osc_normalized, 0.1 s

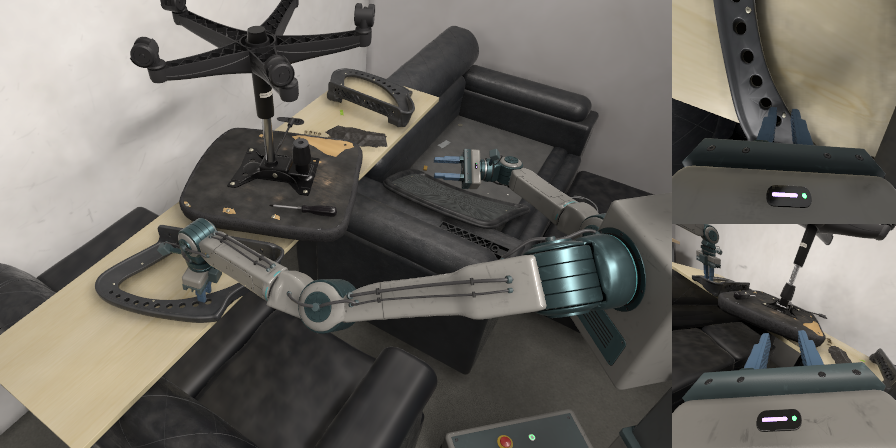R 764 158 916, 25 97 2, 86 -23 45, 40. L 488 861 836, 5 12 -99, 90 -44 0, 20. Camera -366 684 1865, 70 -13 -70, -19 -98 0

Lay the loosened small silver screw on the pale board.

[0.000, 0.000, 0.000, 0.000, 0.000, 0.000, 0.27, 0.000, -0.001, 0.005, 0.000, 0.000, 0.000, 1.00]
